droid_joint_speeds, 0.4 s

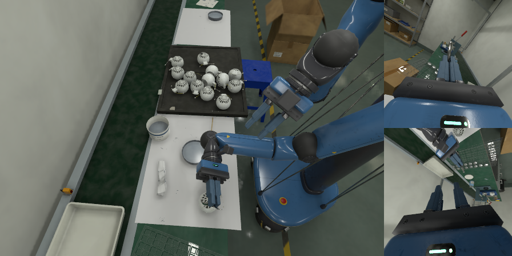R joints -54 46 103 -14 -107 -18, 484 265 436, 56 39 -73, -79 52 -32, 29. L joints -5 26 62 -95 -100 -67, 568 389 231, -7 99 10, 93 3 36, 6. Torso joints 656. Camera 613 567 847, 5 -58 -82, -100 -8 -1

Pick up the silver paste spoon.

[0.00, 0.01, -0.09, -0.01, -0.01, -0.01, 0.69, 0.00, -0.20, 0.00, -1.24, 0.01, 0.38, 1.00, 0.000]
